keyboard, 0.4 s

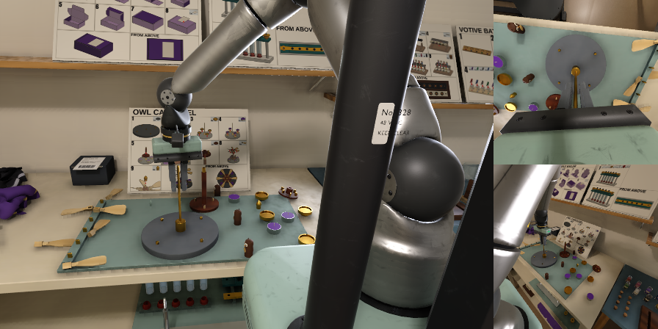R -156 339 704, 0 100 0, -95 0 -32, 14. Camera 1295, 1 36 93, 100 -4 0

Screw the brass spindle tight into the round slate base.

> x14
